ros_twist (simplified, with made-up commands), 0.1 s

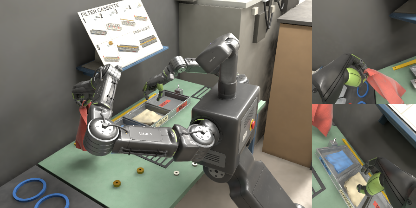R 466 -186 184, 14 5 -99, 93 33 15, 40, tips 15 20 125, 24 75 126, 6 74 126, -10 40 66, -22 39 60. L 551 202 318, 29 2 -96, -95 -10 -29, 0, tips 16 -43 122, 24 -57 124, 5 -56 124, -10 -43 56, -22 -42 51. Base. Camera -305 994 915, 47 -74 -48, -86 -52 -5

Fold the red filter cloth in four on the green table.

right_twist: {linear: {x: 0.000, y: 0.000, z: 0.000}, angular: {x: 0.00, y: 0.00, z: 0.00}}
right_gripper: {position: 0.040}
right_thumb: {thumb_x: 0.000, thumb_y: 0.000, thumb_z: 0.000}
right_index: {index_x: 0.000, index_y: 0.000, index_z: 0.000}
right_middle: {middle_x: 0.000, middle_y: 0.000, middle_z: 0.000}
right_ring: {ring_x: 0.000, ring_y: 0.000, ring_z: 0.000}
right_little: {little_x: 0.000, little_y: 0.000, little_z: 0.000}
left_twist: {linear: {x: -0.040, y: -0.017, z: 0.124}, angular: {x: 0.00, y: -0.13, z: -0.28}}
left_gripper: {position: 0.000}
left_thumb: {thumb_x: 0.000, thumb_y: 0.000, thumb_z: 0.000}
left_index: {index_x: 0.000, index_y: 0.000, index_z: 0.000}
left_middle: {middle_x: 0.000, middle_y: 0.000, middle_z: 0.000}
left_ring: {ring_x: 0.000, ring_y: 0.000, ring_z: 0.000}
left_little: {little_x: 0.000, little_y: 0.000, little_z: 0.000}
cmd_vel: {linear: {x: 0.000, y: 0.000}, angular: {z: 0.00}}
